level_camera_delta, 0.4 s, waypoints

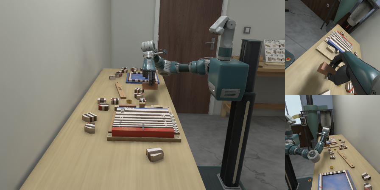R 63 371 1358, 0 100 1, 6 1 -100, 17, tips 15 30 124, 23 64 125, 6 62 125, -10 42 56, -22 41 51. Base. Camera 1316, 1 32 95, 100 -3 0

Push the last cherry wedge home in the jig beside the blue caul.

R538499353499496500486t501514496i499493498m500493497r500500500l501499501 B500500500
